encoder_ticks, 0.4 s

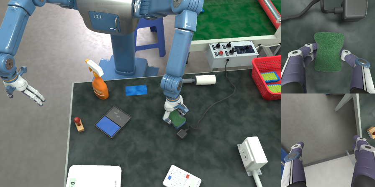R joints 132 0 62 0 -69 -90, 659 -225 893, 0 0 -100, 0 100 0, 126, tips 0 -75 146, 12 74 147, -12 74 147. L joints 141 33 97 126 41 -22, 545 437 769, 9 18 -98, 77 -64 -5, 45, tips 0 33 145, 12 -29 147, -12 -29 147. Torso joints 565. Camera 1135 399 1776, -56 -12 -82, -21 98 0
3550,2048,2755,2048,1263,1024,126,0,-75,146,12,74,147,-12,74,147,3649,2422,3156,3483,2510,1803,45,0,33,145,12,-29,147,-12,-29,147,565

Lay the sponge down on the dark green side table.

3547,2048,2749,2048,1260,1025,126,0,-75,146,12,74,147,-12,74,147,3578,2310,3074,3645,2487,1736,33,0,33,146,12,-25,146,-12,-26,146,564
